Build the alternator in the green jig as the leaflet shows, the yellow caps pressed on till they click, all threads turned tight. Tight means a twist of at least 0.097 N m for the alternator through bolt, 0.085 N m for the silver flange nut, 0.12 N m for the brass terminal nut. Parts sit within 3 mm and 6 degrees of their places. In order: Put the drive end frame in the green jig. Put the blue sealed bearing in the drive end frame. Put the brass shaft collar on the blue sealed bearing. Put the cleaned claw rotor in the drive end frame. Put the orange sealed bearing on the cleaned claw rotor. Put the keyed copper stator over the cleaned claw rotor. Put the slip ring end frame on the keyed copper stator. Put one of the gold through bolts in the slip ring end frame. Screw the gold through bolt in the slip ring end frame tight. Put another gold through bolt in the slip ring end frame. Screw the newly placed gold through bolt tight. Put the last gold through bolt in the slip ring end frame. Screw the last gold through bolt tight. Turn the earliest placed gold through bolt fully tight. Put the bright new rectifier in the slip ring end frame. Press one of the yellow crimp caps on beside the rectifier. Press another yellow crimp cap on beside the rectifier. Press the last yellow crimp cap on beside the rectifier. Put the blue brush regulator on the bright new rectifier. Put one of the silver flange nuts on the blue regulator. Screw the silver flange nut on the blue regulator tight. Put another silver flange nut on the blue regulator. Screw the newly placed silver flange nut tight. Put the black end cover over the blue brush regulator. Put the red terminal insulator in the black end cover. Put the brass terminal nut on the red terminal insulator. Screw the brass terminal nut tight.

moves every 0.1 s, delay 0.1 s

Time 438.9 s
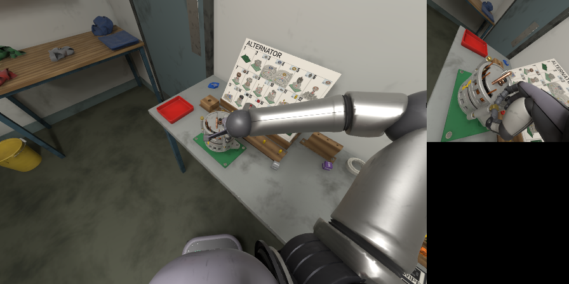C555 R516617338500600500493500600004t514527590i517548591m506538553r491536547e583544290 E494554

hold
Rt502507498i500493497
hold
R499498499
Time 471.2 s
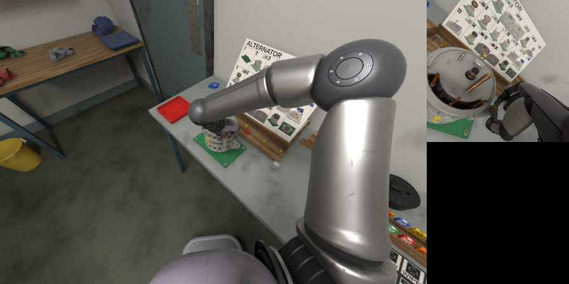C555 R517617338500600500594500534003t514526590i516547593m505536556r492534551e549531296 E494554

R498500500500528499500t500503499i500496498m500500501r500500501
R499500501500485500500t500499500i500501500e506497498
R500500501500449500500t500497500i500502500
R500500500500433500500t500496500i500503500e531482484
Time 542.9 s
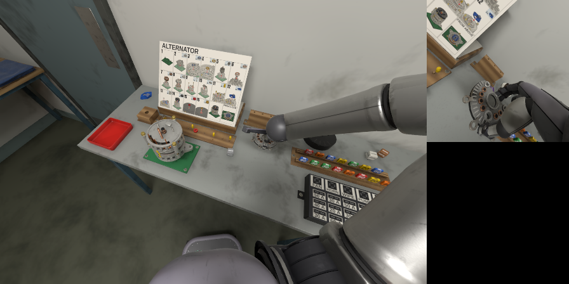C555 R556621338500600500546500589058t512503605i520575605m506573605r491536547e577523275 E494554

B524548500
B521541500
B517534500
B513525500
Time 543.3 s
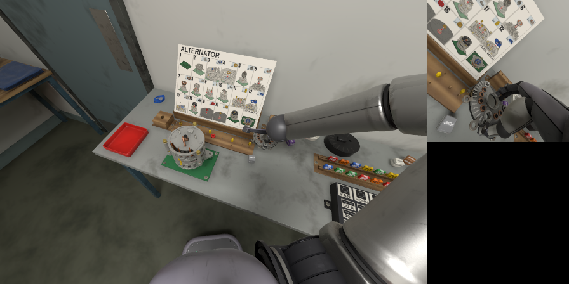C555 R556621338500600500546500589058t512503605i520575605m506573605r491536547e577523275 E494554

B509517500
hold
Rt504536494m499482497r500501500
hold
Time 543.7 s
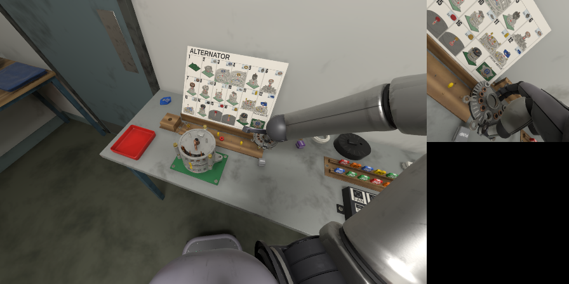C555 R556621338500600500546500589058t512503605i520575605m506573605r491536547e577523275 E494554

hold
hold
hold
R490494498500499500500
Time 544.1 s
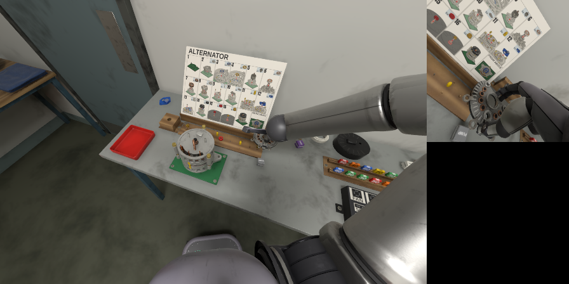C555 R555621338500600500546500589058t514503605i520575605m505573605r491537547e576523275 E494554

R481488497500498500500
R467479495500496500500t501536493
R456472493500495500500
R448468492500495500500
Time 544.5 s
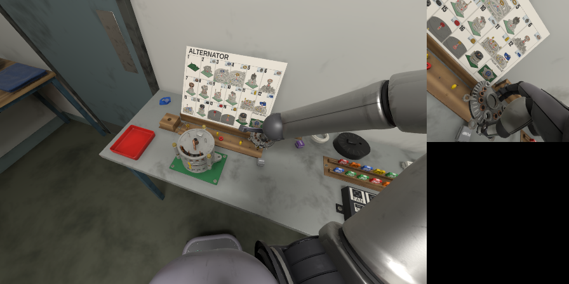C555 R551619337500600500544500590058t514503605i520575605m505573605r491537547e573521274 E494554

R445465492500494500500e476484491
R443465491500494500500e477486492
R443465491500494500500e478488493
R441468491500494500500e475490496
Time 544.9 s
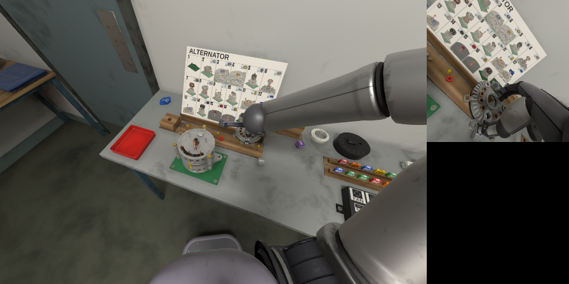C555 R534608335500600500539500592058t513503605i520575605m505573605r491537547e566516271 E494554

R439472491500493500500e473492499
R437478491500493500500e469495503
R435484490500493500500e465497506
R435491490500493500500e462499509
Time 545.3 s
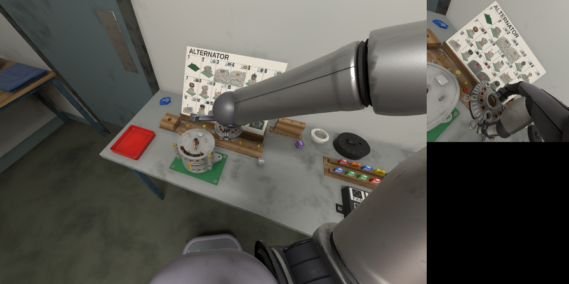C555 R515599332501600500532499595058t513503605i520575605m505573605r491537547e557513271 E494554

R437496491500493500500
R446502492500494500500
R457506494500495500500t500536493i500481499
R474506495
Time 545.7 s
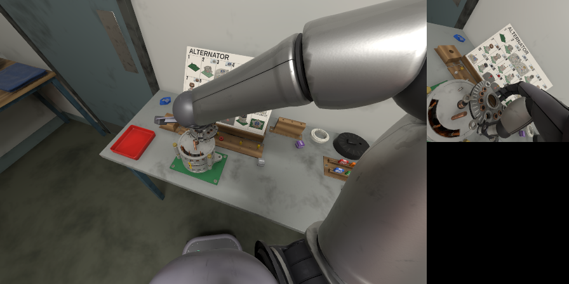C555 R495597329501600500525499597058t513503605i520575605m505573605r491537547e544513273 E494554

R487503497500498501500
hold
hold
Rt504536494m499482496
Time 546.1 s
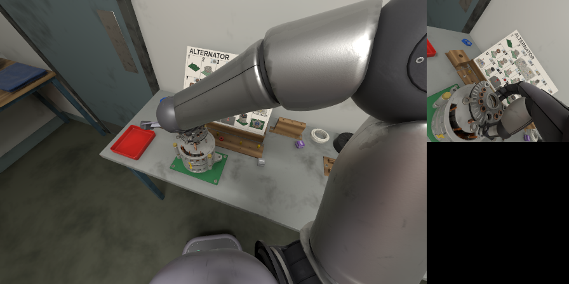C555 R489599328501600500522500598058t510503604i521575605m505574605r491537547e539513274 E494554

hold
hold
R500499500
hold
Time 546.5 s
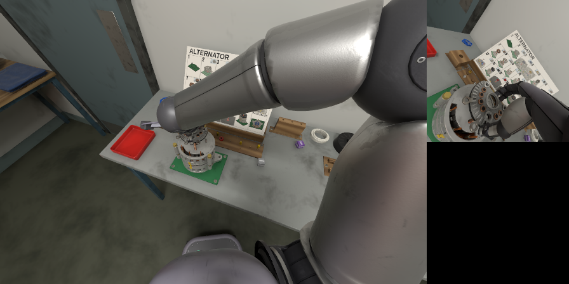C555 R489599328500600500522500598058t511503605i521575605m505573605r491537547e540513274 E494554

R501500501
Rt505536493
R500499500
hold
hold
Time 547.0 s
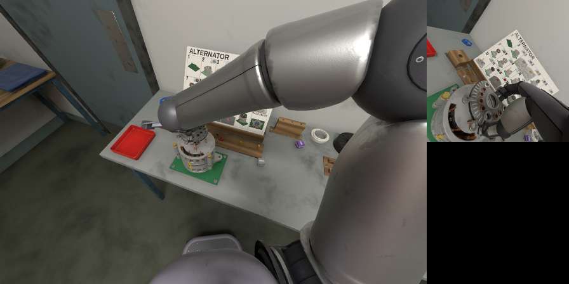C555 R489599328500600500522500598058t513503605i521575605m505573605r491537547e540513275 E494554

R500499499
R501501499500501501500
R502503498500502503500
R502505498
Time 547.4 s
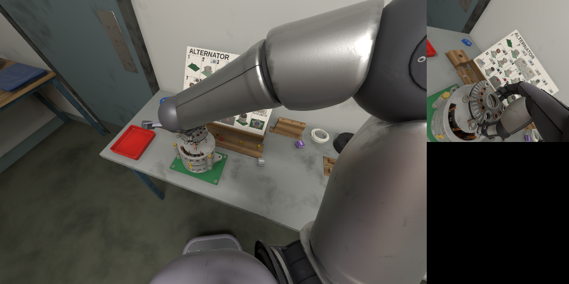C555 R489599328500600500522500597058t513503605i521575605m505573605r491537547e540513275 E494554

R502506499
R501506499
R500506499
R499506499
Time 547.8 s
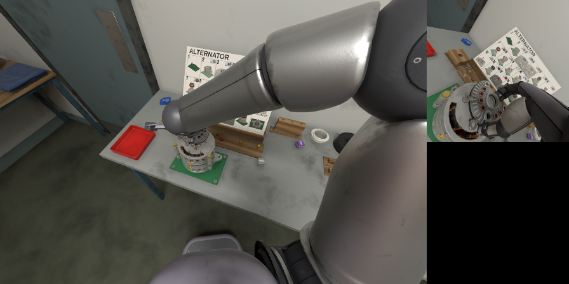C555 R490601328498600500524500597058t513503605i521575605m505573605r491537547e540513275 E494554

R499507499
R499507500i497481498e498503504
R500506500e499503504
R500506500
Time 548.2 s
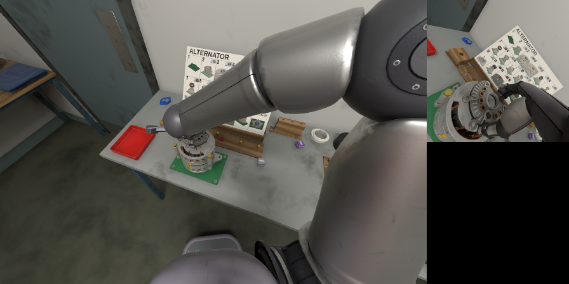C555 R490604328498600500524500597058t513503605i520575605m505573605r491537547e538514275 E494554

R500506499
R499506499
R499506499t501536493i500481499
R499506499
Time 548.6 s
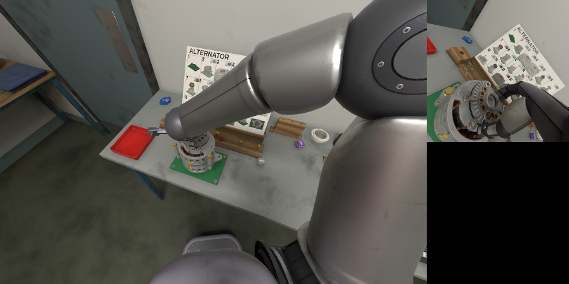C555 R490606328498600500524500597058t514503605i519575605m504573605r491537547e538515276 E494554

R500507499
R500507499
R500506499
R499506500
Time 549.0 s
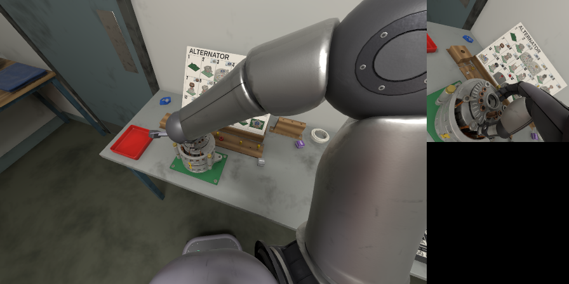C555 R490608328498600500524500597058t513503605i520575605m505573605r491537547e536515277 E494554

R499506500
R499506500
R500506499
R500506499
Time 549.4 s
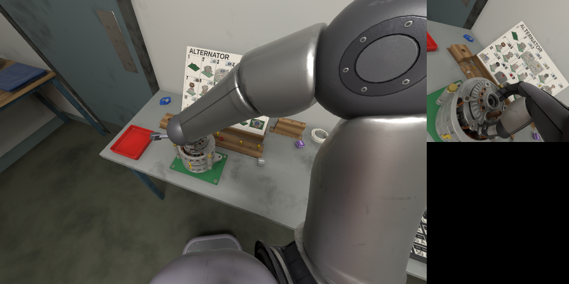C555 R490611328498600500524500597058t513503605i520575605m505573605r491537547e535516278 E494554

R500506499
R499506499
R499506499
Rt501536494
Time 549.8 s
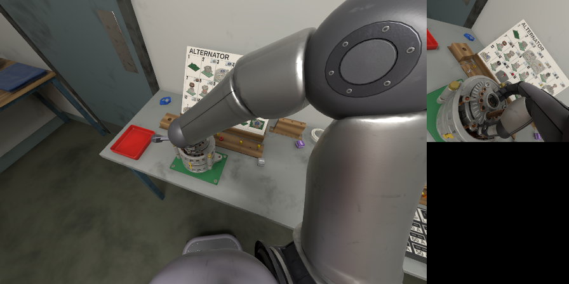C555 R490613328498600500524500597058t513503605i520575605m505573605r491537547e533516278 E494554

R500502500
R500500500
hold
hold
